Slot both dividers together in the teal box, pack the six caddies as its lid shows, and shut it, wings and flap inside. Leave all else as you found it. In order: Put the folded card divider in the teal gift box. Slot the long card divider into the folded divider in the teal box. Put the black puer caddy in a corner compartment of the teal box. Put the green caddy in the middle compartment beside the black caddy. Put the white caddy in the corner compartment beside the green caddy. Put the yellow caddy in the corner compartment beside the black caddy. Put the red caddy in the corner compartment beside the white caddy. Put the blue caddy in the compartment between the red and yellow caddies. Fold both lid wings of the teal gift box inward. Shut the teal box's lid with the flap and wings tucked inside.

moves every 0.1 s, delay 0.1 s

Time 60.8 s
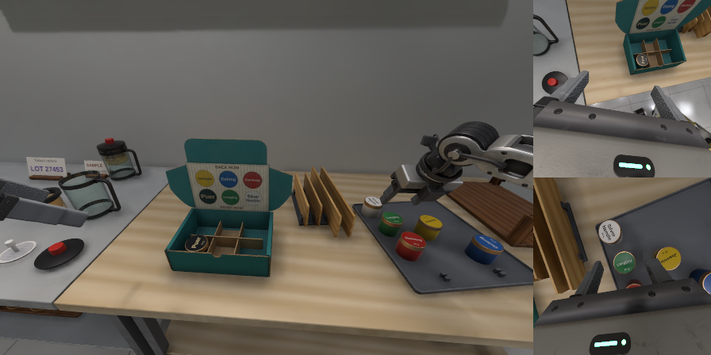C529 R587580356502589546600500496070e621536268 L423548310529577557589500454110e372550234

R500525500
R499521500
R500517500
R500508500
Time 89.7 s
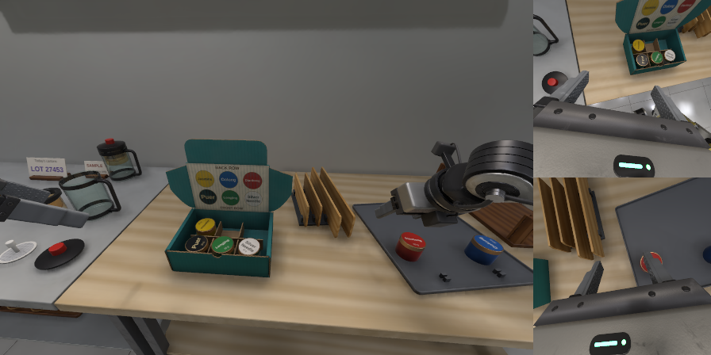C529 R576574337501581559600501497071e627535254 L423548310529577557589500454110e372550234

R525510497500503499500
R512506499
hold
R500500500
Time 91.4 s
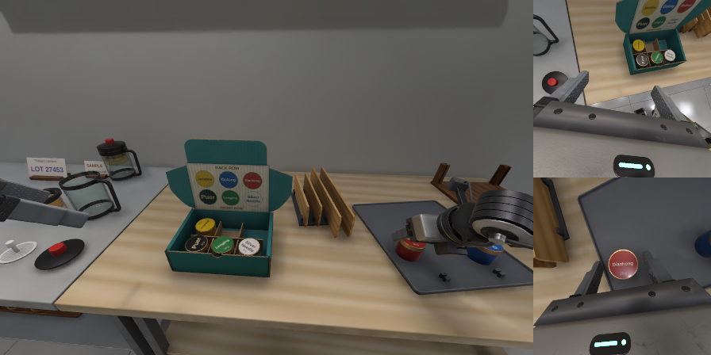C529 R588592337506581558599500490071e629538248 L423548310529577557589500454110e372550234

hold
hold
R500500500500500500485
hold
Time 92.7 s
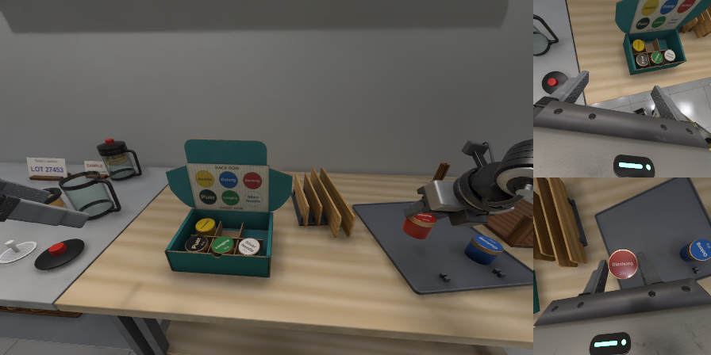C529 R587573337505581559600500492051e629536248 L423548310529577557589500454110e372550234

R452487503500484500500
R446496503500482500500
R446500503500481500500
R446500503500481500500
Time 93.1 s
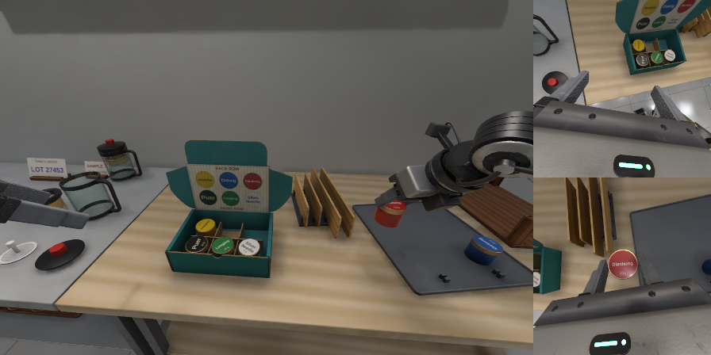C529 R568566338492581558599500513051e626533259 L423548310529577557589500454110e372551234

R446500503500482500500e483493532
R446500503500482500500e481492532
R446500504500482501500e478493532
R446500504500484501500
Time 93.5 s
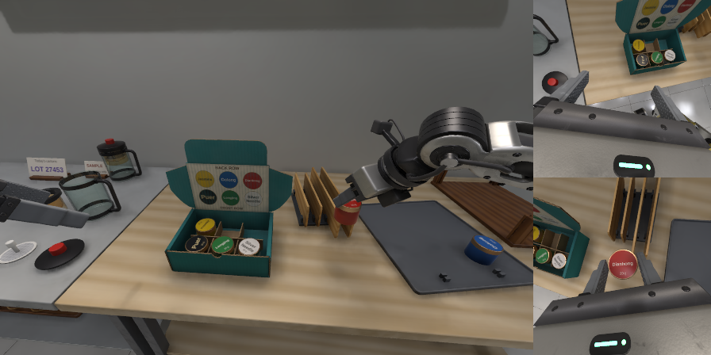C529 R542566340475581553590500543051e619530272 L423548310529577557589500454110e372551234

R446500505500486500500
R445500506500488500500
R446500507500490501500
R447499508501492501500e461494529
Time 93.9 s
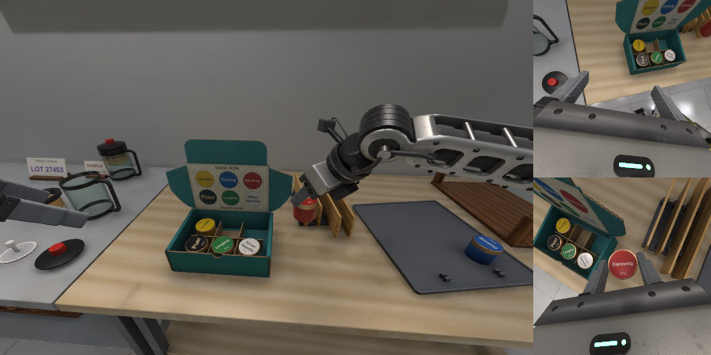C529 R518566342465581546580500560051e606528287 L423548310529577557589500454110e372550234

R448500508501493500500
R451504508500494500500
R457510507500495500500
R471512505
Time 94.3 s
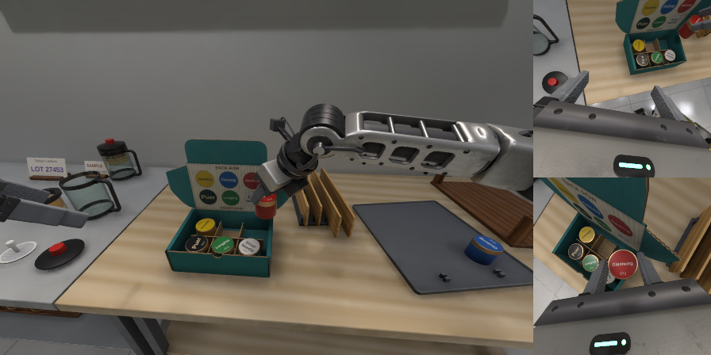C529 R496567345460581542573500568051e589527299 L423548310529577557589500455110e372550234

R485512503
R494508502
R498505500
R499502500
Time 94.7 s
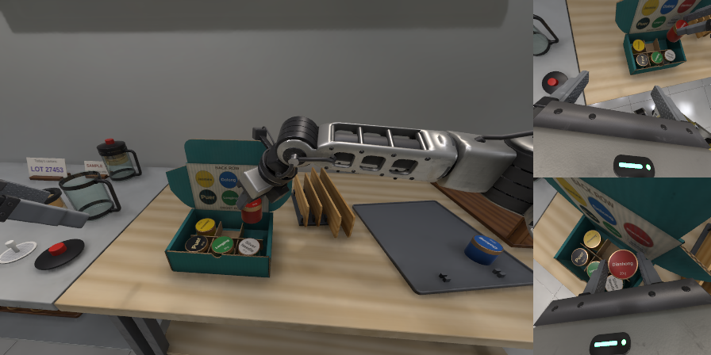C529 R490571347460581542573500569051e581529302 L423548310529577557589500454110e372550234

hold
hold
R500500500
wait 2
R500510501500499500500
R500520501
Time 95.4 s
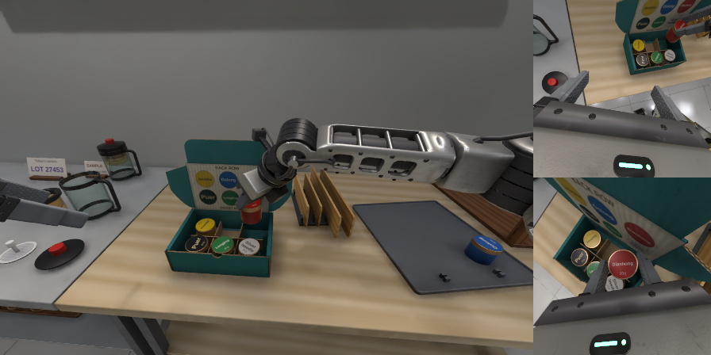C529 R490572347460581542573500569051e581530302 L423548310529577557589500454110e372550234

R501525501
R500523501
R500521500
R500518500
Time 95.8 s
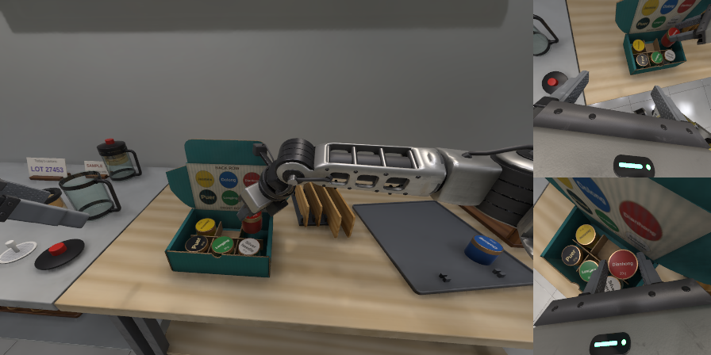C529 R490581347459581542572500569051e581535303 L423548310529577557589500454110e372551234

R500516500
R500516500
R500516500e500505500
R500514500e500503500
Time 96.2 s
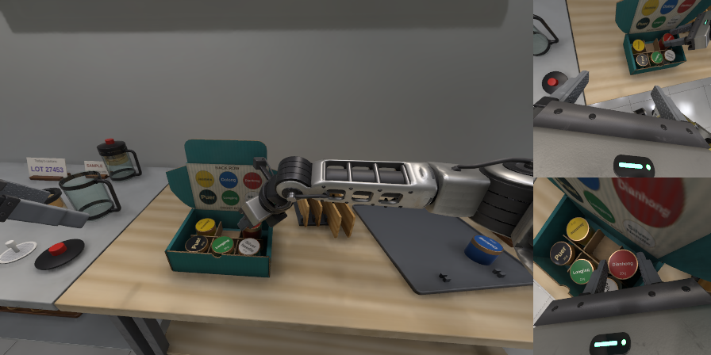C529 R490588347459581542572500570051e581539303 L423548310529577557589500454110e372550234

R500507500
R500503500500500500504
R500500500
hold
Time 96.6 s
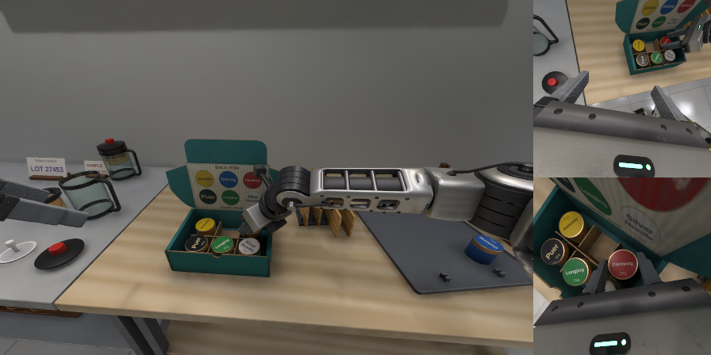C529 R490592347459581542572500570055e581539303 L423548310529577557589500454110e372550234

hold
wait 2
R500489500
R501477500
R503463499
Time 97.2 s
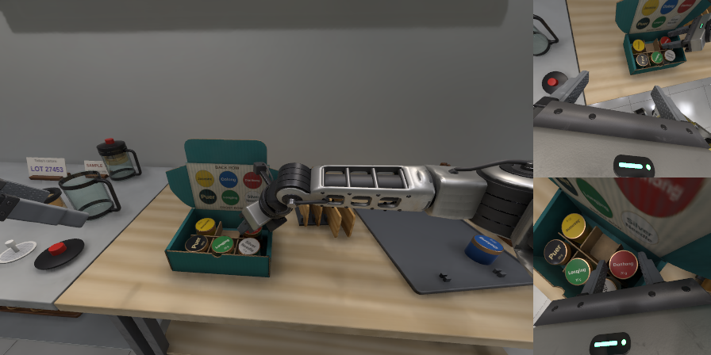C529 R490589347459581542572500570055e581539303 L423548310529577557589500454110e372550234

R508457498500501500506
R526467495500502500500
R544482492500504500504
R554493490500505500500e544495475
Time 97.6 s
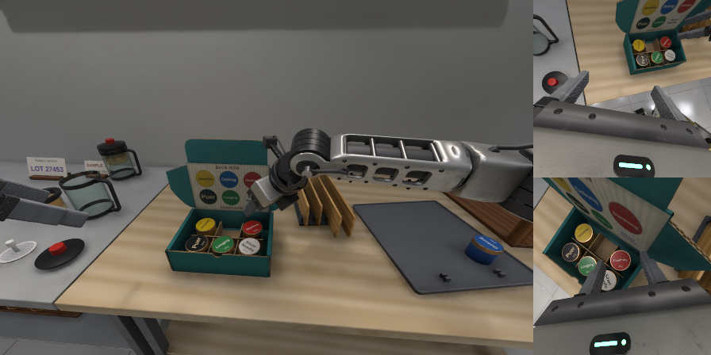C529 R498575346460581543573500568065e586532301 L423548310529577557589500454110e372550234

R555498490500506500503
R556501491499508500500
R557501492499509500500
R557501493500511500500
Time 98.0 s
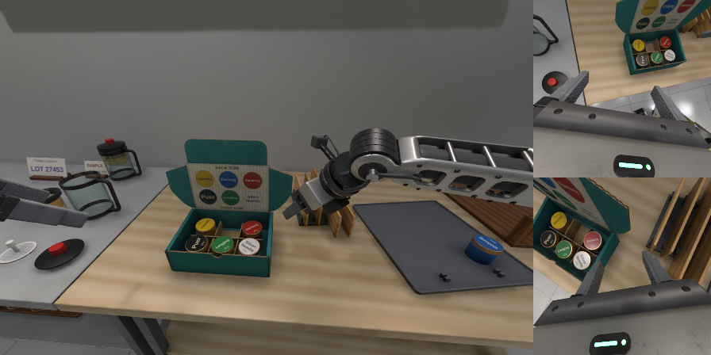C529 R522574341465581547580500560068e605531288 L423548310529577557589500454110e372550234

R557501494500514500500
R558501495500516500500e526501462
R558500496500517499500e523499462
R558500497500518499500
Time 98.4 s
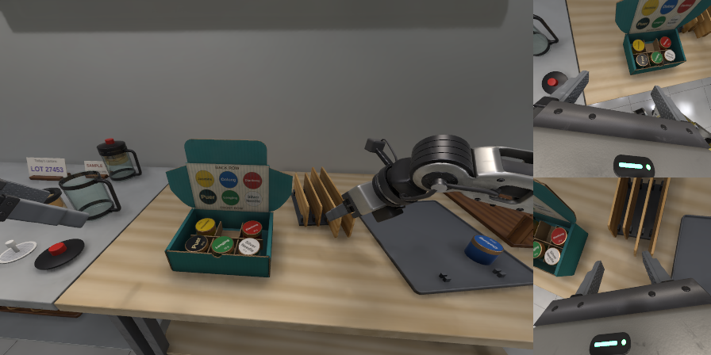C529 R546574339475581554591500542068e619533272 L423548310529577557589500454110e372550234

R559500497500519500500
R559500497500520500500
R559500497500519500500
R559500497500519499500
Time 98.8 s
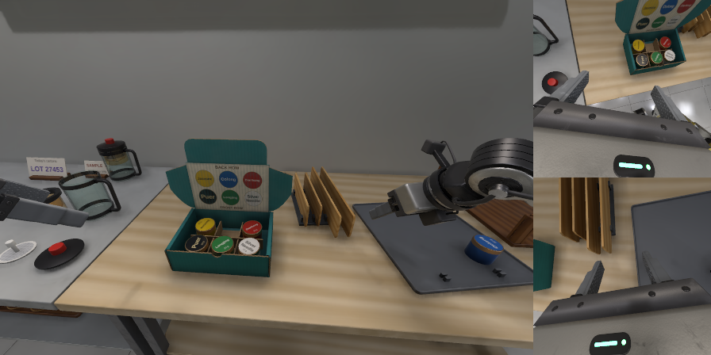C529 R572573338491580559599500515068e627535256 L423548310529577557589500454110e372550234

R559500496500519499500
R558500495500519500500
R559500495501519500500
R559500496501519500500
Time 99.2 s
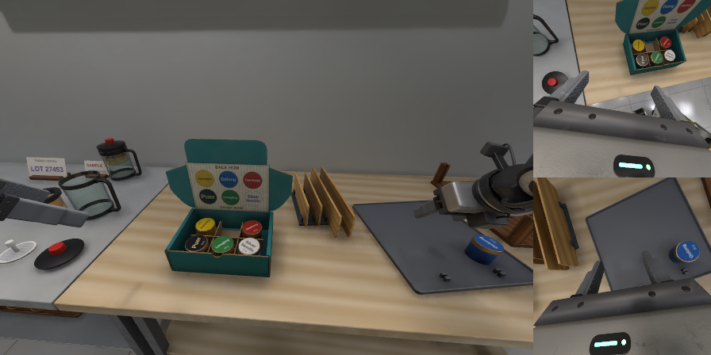C529 R597574336508580559599500487068e630537243 L423548310529577557589500454110e372550234

R558501496500519500500
R555505495500516499500
R550508495500512499500
R539510496500507500500
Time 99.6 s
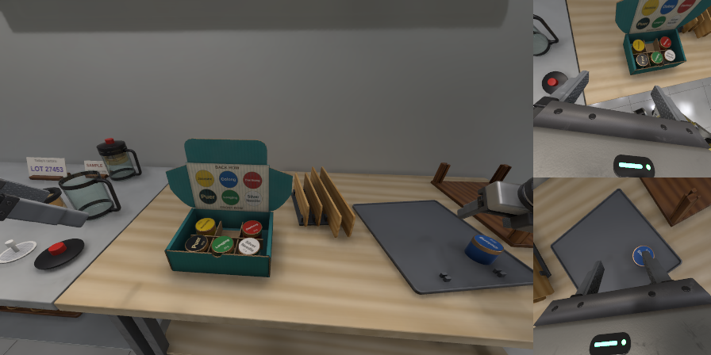C529 R622575334523580556593500462068e630537235 L423548310529577557589500454110e372550234

R525509497500503500500
R512506498
hold
hold
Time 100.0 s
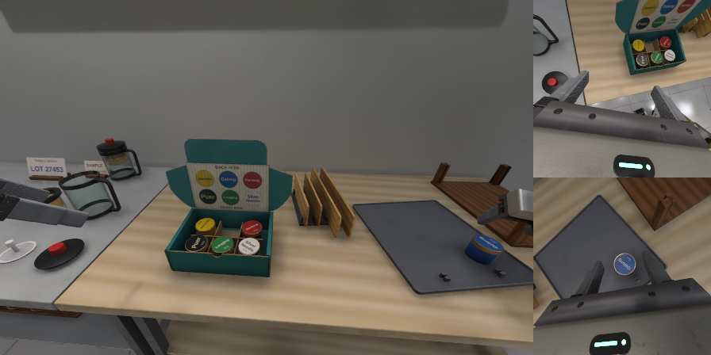C529 R631578333525580555591500458068e630537232 L423548310529577557589500454110e372550234

hold
R501509503
R502519505
R502525504
R500525502
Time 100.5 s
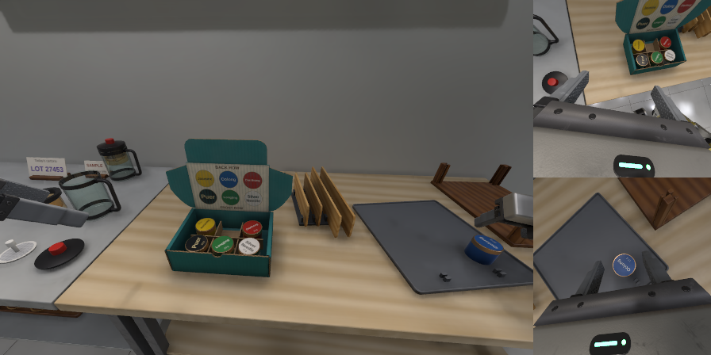C529 R632582334525580555591500458068e630537233 L423548310529577557589500454110e372550234

R500521501
R500516500
R500508500
R500503500
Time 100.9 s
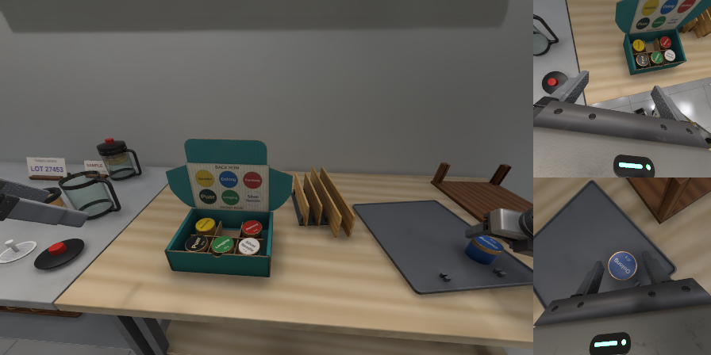C529 R632591334525580555591500458068e630537234 L423548310529577557589500454110e372550234

hold
R500500499500500499495
hold
hold
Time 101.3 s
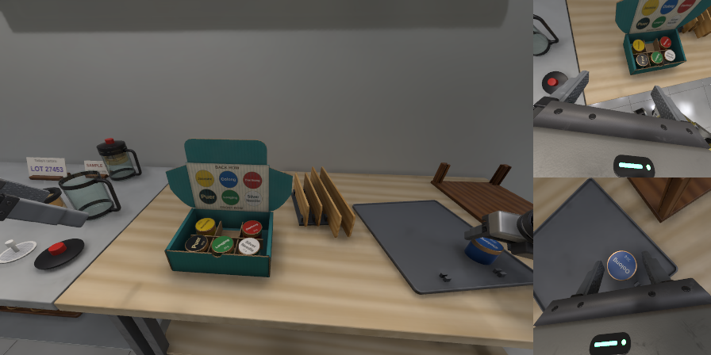C529 R632592334525580555591500458063e630537234 L423548310529577557589500454110e372550234

hold
R500500500500501501485
hold
R500500501500500500500
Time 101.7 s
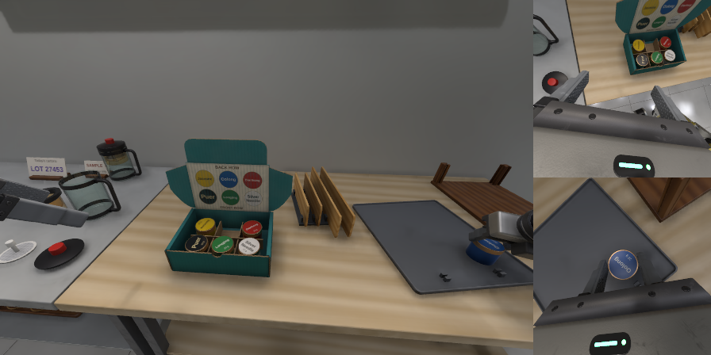C529 R632592334526580555591500458051e630537234 L423548310529577557589500454110e372550234

hold
R500500500
hold
hold
R500489500
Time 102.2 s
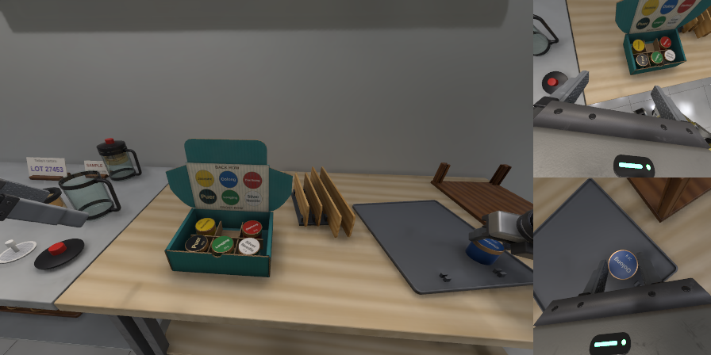C529 R632592334526580555591500458051e630537234 L423548310529577557589500454110e372550234

R500477500
R500462500
R498453500
R488451501500497500500
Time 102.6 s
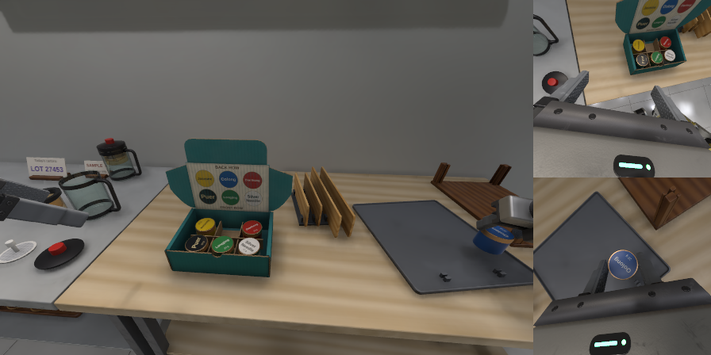C529 R632580334526580555591500457051e630537233 L423548310529577557589500454110e372550234

R475457503500493500500
R459473504500489500500
R447489504500487500500
R442498504500486500500
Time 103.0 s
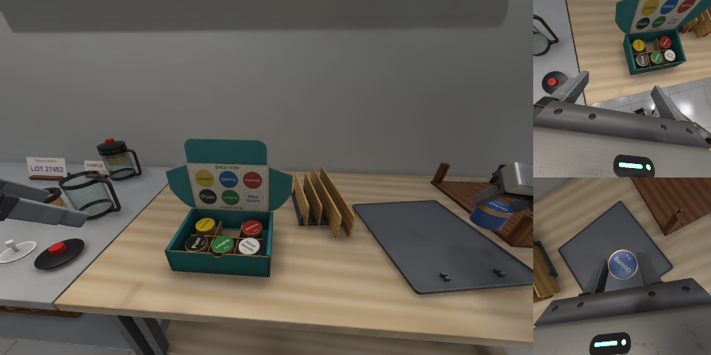C529 R621565335520580557594500466051e630536236 L423548310529577557589500454110e372550234

R442500505500485500500
R442500505500485500500
R441500504500485500500e496494524 Le500500501
R441500504500485500500e494492527
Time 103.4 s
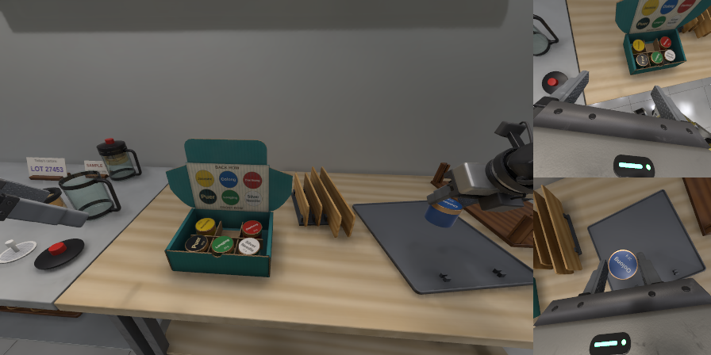C529 R593565337506580560599500490051e629536244 L423548310529577557589500454110e372550234

R442499504500486500500e493491529
R441501503500486501500
R441500503500485501500
R441500503500485500500
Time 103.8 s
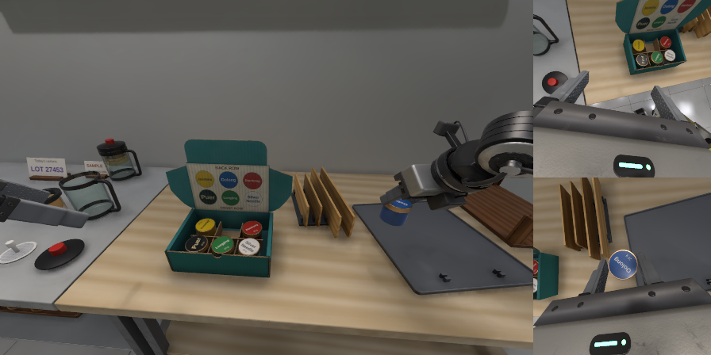C529 R568565339493580560599500511051e626533257 L423548310529577557589500454110e372550234

R442500504500485500500
R442500504500486501500
R442499504500487501500e473493538
R442500504500488500500e469492538
